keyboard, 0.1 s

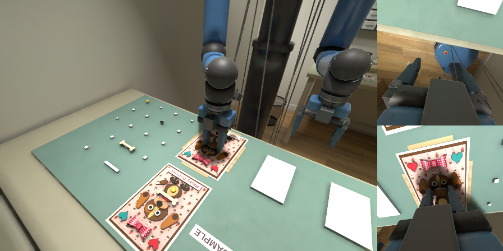R 81 387 437, 0 100 0, -80 0 60, 39. L 391 369 453, 0 100 0, -80 0 59, 94. Base. Camera 423, 1 59 81, 100 -1 0

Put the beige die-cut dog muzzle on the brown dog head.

R> f2 x4
